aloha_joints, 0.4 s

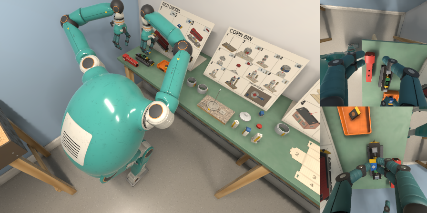R joints 150 19 -75 66 -69 100 85, 454 154 953, 1 1 -100, -100 7 -1, 10, tips 0 -14 145, 12 13 146, -12 13 146. L joints 147 104 -82 121 -61 106 49, 393 321 947, 0 0 -100, 100 -4 0, 40, tips 0 29 145, 12 -28 146, -12 -28 146. Torso joints 277. Base. Camera -225 -474 1588, 49 36 -80, 64 -77 4
[2.571, 1.819, -1.431, 2.110, -1.062, 1.845, 0.862, 0.32, 0.000, 0.029, 0.145, 0.012, -0.028, 0.146, -0.012, -0.028, 0.146, 2.613, 0.337, -1.301, 1.144, -1.196, 1.745, 1.492, 0.08, 0.000, -0.014, 0.145, 0.012, 0.013, 0.146, -0.012, 0.013, 0.146, 0.277, 0.000, 0.000, 0.000]

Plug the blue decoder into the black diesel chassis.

[2.570, 1.821, -1.431, 2.110, -1.062, 1.845, 0.860, 0.32, 0.000, 0.029, 0.145, 0.012, -0.027, 0.146, -0.012, -0.027, 0.146, 2.590, 0.250, -1.322, 1.083, -1.227, 1.695, 1.489, 0.00, 0.000, 0.001, 0.138, 0.012, 0.000, 0.141, -0.012, 0.001, 0.141, 0.277, 0.000, 0.000, 0.000]
